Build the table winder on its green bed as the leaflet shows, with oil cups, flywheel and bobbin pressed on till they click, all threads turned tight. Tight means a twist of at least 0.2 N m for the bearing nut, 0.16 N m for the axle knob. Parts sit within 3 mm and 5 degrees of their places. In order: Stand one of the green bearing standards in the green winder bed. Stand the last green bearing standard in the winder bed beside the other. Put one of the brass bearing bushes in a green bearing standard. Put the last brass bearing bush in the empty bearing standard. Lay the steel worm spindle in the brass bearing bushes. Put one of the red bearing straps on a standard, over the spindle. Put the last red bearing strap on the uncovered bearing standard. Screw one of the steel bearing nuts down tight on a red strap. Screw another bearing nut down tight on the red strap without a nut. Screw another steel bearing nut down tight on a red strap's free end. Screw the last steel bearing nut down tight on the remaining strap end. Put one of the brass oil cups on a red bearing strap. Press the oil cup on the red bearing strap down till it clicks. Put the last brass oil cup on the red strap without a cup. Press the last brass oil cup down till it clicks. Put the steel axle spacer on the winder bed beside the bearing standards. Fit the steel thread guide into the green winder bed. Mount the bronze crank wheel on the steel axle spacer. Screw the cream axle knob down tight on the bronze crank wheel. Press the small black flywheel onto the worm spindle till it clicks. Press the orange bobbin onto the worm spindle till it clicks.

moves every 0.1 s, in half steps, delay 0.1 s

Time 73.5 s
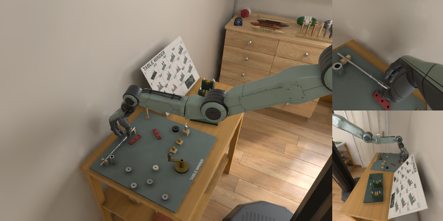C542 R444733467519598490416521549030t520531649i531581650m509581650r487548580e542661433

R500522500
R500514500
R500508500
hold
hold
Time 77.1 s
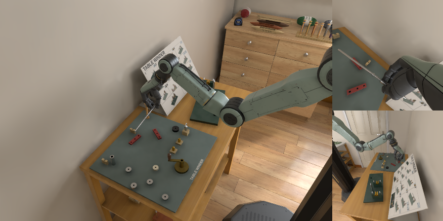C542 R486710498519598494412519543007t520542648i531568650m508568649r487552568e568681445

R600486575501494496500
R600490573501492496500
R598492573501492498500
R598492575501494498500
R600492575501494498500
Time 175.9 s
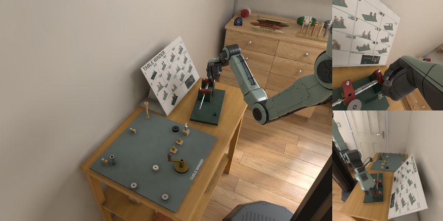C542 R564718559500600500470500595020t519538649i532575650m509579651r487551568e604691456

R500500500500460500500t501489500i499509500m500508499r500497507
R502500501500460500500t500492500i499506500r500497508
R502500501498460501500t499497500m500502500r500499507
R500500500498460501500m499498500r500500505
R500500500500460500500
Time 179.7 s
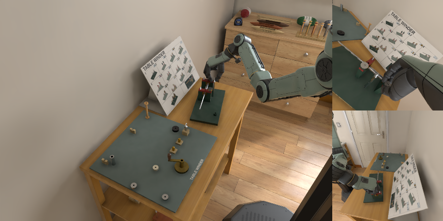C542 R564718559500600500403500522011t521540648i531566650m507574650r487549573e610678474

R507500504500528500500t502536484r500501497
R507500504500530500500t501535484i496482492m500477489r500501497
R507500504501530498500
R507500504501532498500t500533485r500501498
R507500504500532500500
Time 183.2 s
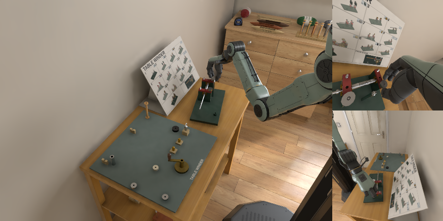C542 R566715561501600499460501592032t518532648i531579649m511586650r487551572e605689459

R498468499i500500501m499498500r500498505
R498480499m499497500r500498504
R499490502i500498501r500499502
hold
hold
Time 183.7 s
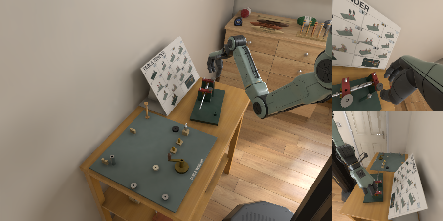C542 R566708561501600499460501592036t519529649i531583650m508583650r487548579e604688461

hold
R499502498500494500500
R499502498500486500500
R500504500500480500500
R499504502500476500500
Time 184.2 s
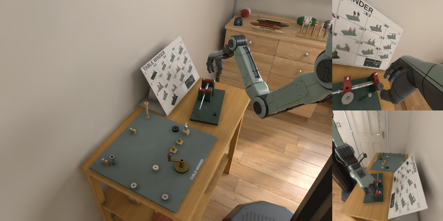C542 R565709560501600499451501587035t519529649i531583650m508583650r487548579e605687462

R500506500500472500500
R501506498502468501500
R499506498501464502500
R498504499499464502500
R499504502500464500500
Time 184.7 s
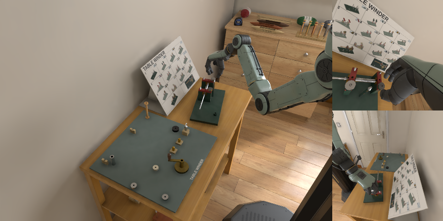C542 R565710560501600500429500570035t519529649i531583650m508583650r487548579e607686464

R500506500500466500500
R499506498499466502500
R498504499499464502500
R500506500500466500500
R500504500500470500500
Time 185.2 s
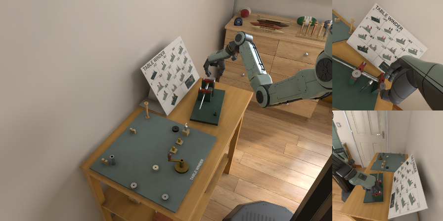C542 R565712560500600501408500539035t519529649i531583650m508583650r487548579e609680472

R498504499500474500500
R498506499500478500500
R499514498498486499500
R498522499498494501500
R500524500499498502500
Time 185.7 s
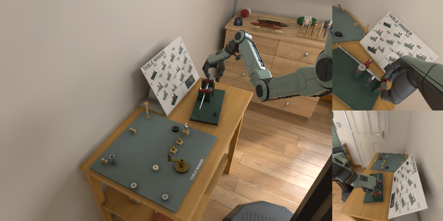C542 R564716560500600500403500523035t519529649i531583650m508583650r487548579e609677476

R500520500
R501510498
hold
hold
hold
Rt500503500i500496500m500497500
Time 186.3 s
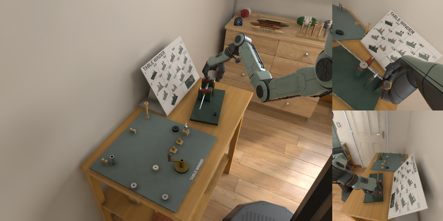C542 R564718560500600500403500522035t519529649i531583650m508583650r487548579e610677475

Rt500504500i500494500m500496500
Rt500504500i500494500m500495500
Rt500504500i500494500m500496500
Rt500504500i500494500m500495500
Rt500504500i500494500m500495500
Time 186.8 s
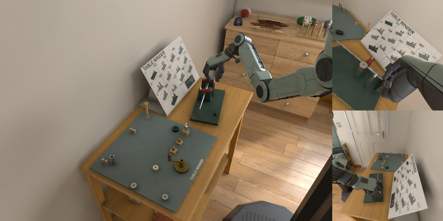C542 R564718560500600500403500522021t519535649i531574650m508576650r487548579e610677475

Rt500504500i500494500m500495500
Rt500501500i500498499m500499500
R500500500t501514496i498492497m500494497r500500498
Rt503529489i497486494m499487493r500500496
R502500501t505538483i497481492m499482491
Rm499483492r500500496
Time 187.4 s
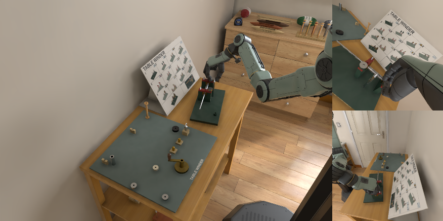C542 R564718560500600500403500522015t519538648i531570650m508573649r487548577e610677475

Rt504536484i496480492m499483492r500500497
R505498497501500498500r500500497
R505498497501508498500r500501497
R505498497500522500500
R505498497500532500500i495479491r500501497
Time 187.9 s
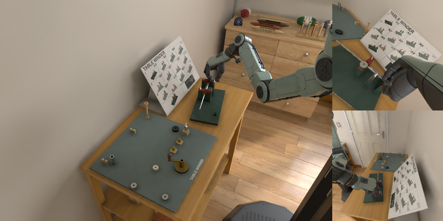C542 R565718560500600500404500527012t519540647i532570650m506572649r487549571e610680472

R505498497501536498500
R503498497501538498500t506534485m501482492r500501498
R502498499500538500500
R504498499500528500500t508534485m500481491r500502499
hold
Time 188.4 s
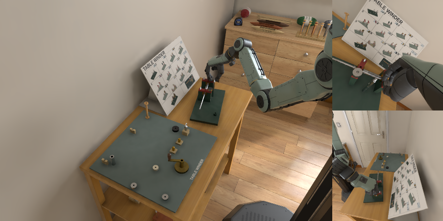C542 R565718560499600500418499557012t517541647i533569650m509574650r487550568e609686465

R503498497501504498500
Rt509534485
hold
R503498497498506499500
R501498496498516499500
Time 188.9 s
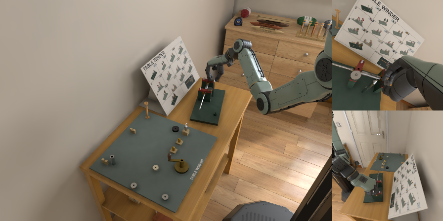C542 R565718560500600501420499560012t517541647i533569650m509574650r487552568e609686464

R501498496499522498500
R501498496501524498500t510534485i493479491
R501498496500520500500
R503498497
hold
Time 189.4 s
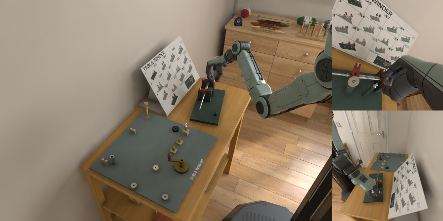C542 R564718559499600500432499574013t518540647i530571650m508574649r487552568e608688461

hold
R503500497499512498500
R503500497499522498500
R503500497501526498500
R503500497501526498500
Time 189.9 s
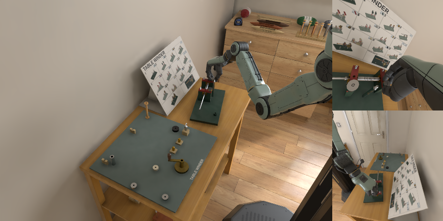C542 R564718559500600500440500580013t518540647i530571650m508574649r487552568e607689459

hold
R505500497498506499500
hold
Rt512534485i497477490m499479490
R505498497501504498500
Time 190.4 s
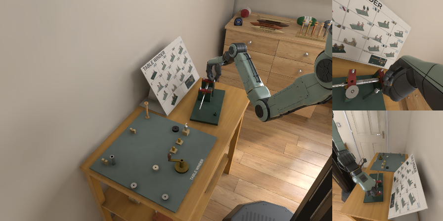C542 R564718559499600500448500585013t518540647i530571650m508574649r487552568e607690458

R503500497501512498500
R500500494499520498500
R500500494498524499500
R500500494500524500500
R500498494501516498500
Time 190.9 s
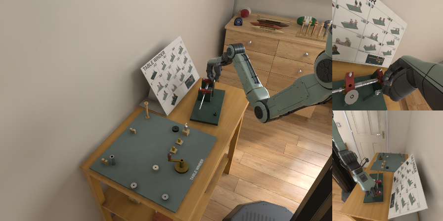C542 R564718560500600500459500591013t519540647i532570650m509574649r487552568e605691457

hold
hold
hold
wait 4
R501498498500500500500t511534485i494477489
hold
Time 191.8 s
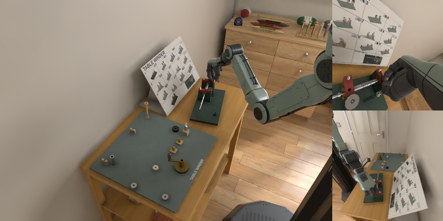C542 R564718560500600501465499594013t519540648i531570650m509574649r487552568e605691456

hold
Ri497477490m498481491
R501498498500500500500
hold
Ri496476490m501482491
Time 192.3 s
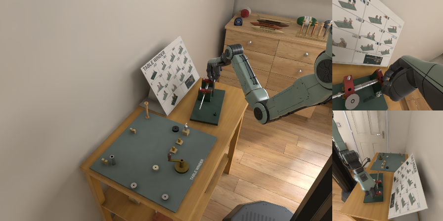C542 R564718560500600501464499593012t521540648i531571650m506572649r487552568e605691456

hold
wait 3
Rt505525491i492483493m499487494
Rt501508498i497496499m500496499
Rt500499500i501500500m501500500
Ri501500500m501500500
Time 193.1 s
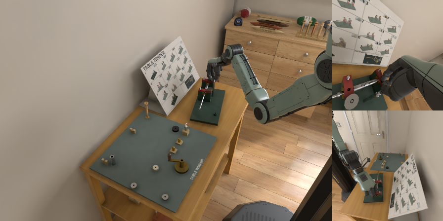C542 R564718560500600501465499594012t521539648i535568650m508573649r487552568e605691456

Ri501500499m500500499
Rt501500499i500501499m500500499
Rt501497499i500503499m500502499
Rt500493500i499510500m500507500r500498504
Rt499491501i497513501m500511500r500497507
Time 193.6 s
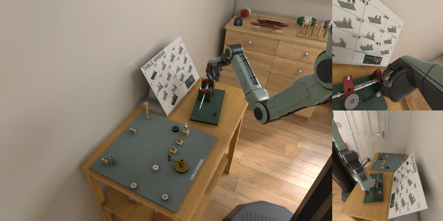C542 R564718560500600501465499594017t522537647i536570649m508576649r487552568e605691456

R500500500t498495501i498509501m500510500r500497508
Ri496504500m500502500r500499506
Ri497501500m500497500r500500504
Rr500500503
hold
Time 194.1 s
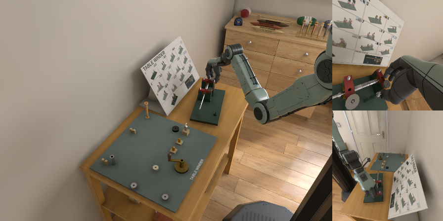C542 R564718560500600501465499594035t520529648i531583650m508584649r487548578e605691456

hold
hold
R501490502
R501480502498502499500
R501470502
R500466500
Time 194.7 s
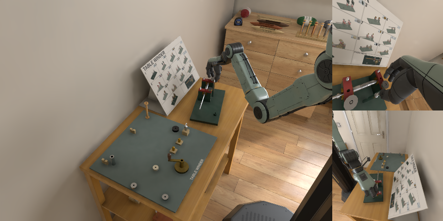C542 R564715560500600500466500594035t520529648i531583650m508583649r487548579e604690458

R500466500
R500470500
R500484500
R500496500
hold
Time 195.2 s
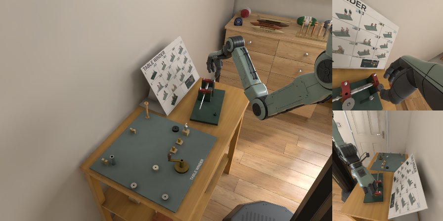C542 R564708560500600500466500594035t520529648i531583650m508583649r487548579e603688460

hold
hold
hold
R498500499
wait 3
R497482489
R492464477500498500500
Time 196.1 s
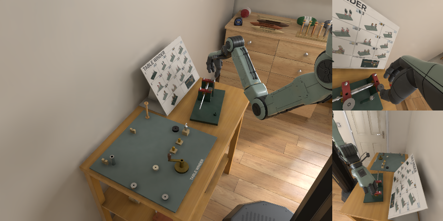C542 R564707559500600500466500594035t520529648i531583650m508583649r487548579e603688460

R483456462500496500500
R476460444500494500500
R468476421498494499500
R459494401498492499500
R455504392498490499500
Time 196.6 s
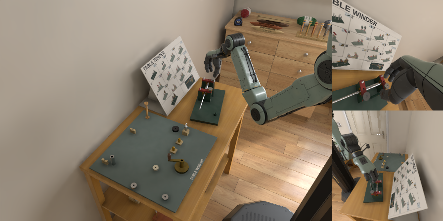C542 R556699541500600501461500592035t520529648i531583650m508583649r487548579e601693451

R454508388498490499500
R454510388498490499500
R454512388498490499500
R454512388498490501500
R452510387498488501500
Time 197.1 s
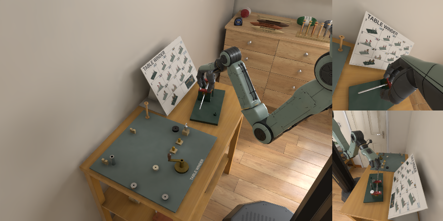C542 R544701510500600501452499588035t520529648i531583650m508583649r487548579e601700433

R454510388498488499500
R454510388498488499500
R452510387496486501500
R454510388496486501500
R454510388498488499500
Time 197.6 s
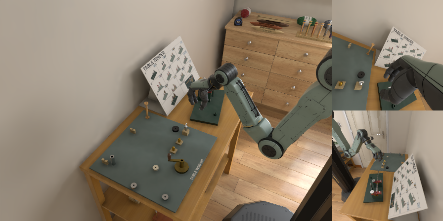C542 R532703482500600501443500582035t520529648i531583650m508583649r487548579e603703421

R454510388498488499500
R454510388498486501500
R452510387498486501500
R454512388498488499500
R454512390498488499500
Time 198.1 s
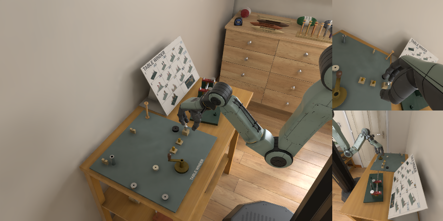C542 R518706448500600501433499574035t520529648i531583650m508583649r487548579e604705409

R454512390498488501500
R454512390498488501500
R454520390498488499500
R455530392498490499500
R460538398498490501500
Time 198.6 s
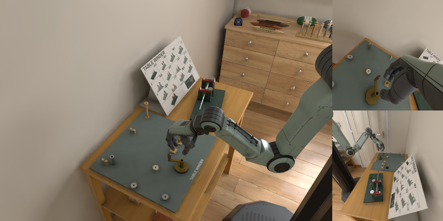C542 R507710420501600501426500568035t520529648i531583650m508583649r487548579e601704405

R462542406498490501500
R467544418498492501500
R471542432498494501500
R476538444498496501500
R480532453498496501500
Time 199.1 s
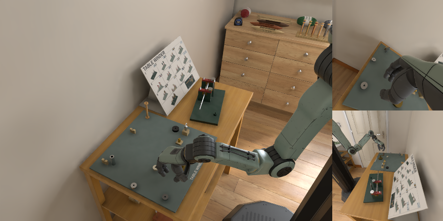C542 R497722397500600501422500562035t520529648i531583650m508583649r487548579e599704399

R483524462
R489516472
R494508486
R499504498500498500500
hold
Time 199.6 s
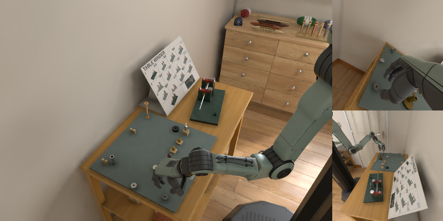C542 R494727389500600500421500561035t520529648i531583650m508583649r487548579e597703397

hold
R495510495
R491524487
R491534487
R492538492498500501500
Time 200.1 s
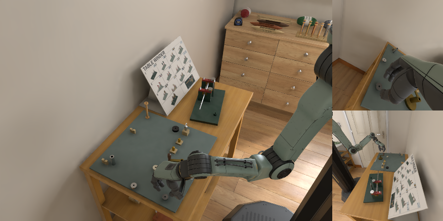C542 R493732387500600500420500561035t520529648i531583650m508583649r487548579e597703397

R497534495
R501528498
R500522500
R500516500
R500508500
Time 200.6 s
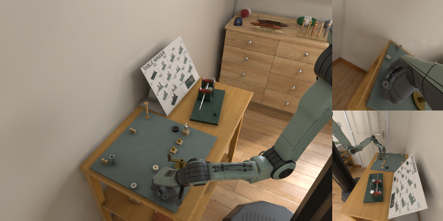C542 R492739387500600499420500561035t520529648i531583650m508583649r487548579e598703397

R500502500
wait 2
Rt500502500i500497500m500497500
Rt500504500i500495500m500496500
Rm500496500
Rt499503500i499495500m500496500
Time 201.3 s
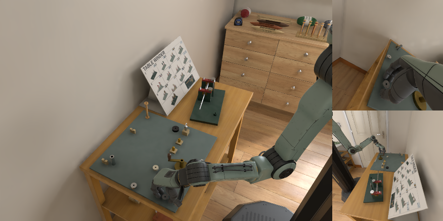C542 R492739387500600499420500561028t520532648i531579650m508580649r487548579e599704397

Rt499503500i500495500m500496500
Rt500503500i500495500m500496500
Rt500503500i500495500m500496500
Rt500504500i500495500m500496500
Rt500501500i500499500m500501500
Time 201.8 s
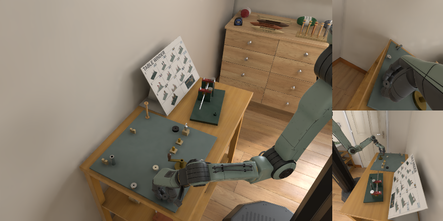C542 R492739387500600499420500561019t519535649i531573650m508574650r487548579e599704397

Rt501505499i499498499m500499499r500500499
Rt501510497i499496498m500496498r500500496
Rt501512497i499494498m499494498
R500492500r500500496
R500476500t501511497i499493498m500494498r500500497
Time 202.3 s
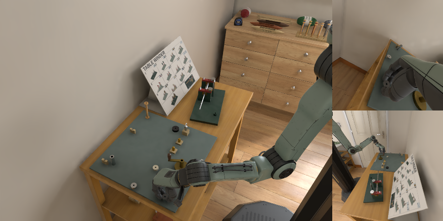C542 R492739387500600499420500561016t519537648i531572650m508573649r487548576e599704397

R502460509r500500497
R506448522i498493498r500501497
R514438541500498500500
R522432564501496498500t502511497r500501497
R528430580501496498500
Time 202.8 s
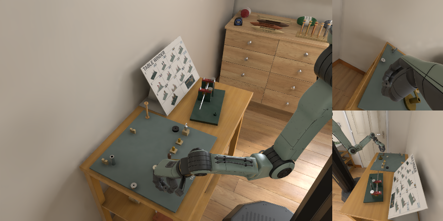C542 R494726393499600499420500560016t519537648i531572650m508573649r487549571e598704399

R531430592500494500500r500501497
R533436598500494500500
R532444600502494499500
R534456603502494499500m500496499r499501499
R535476607501492498500
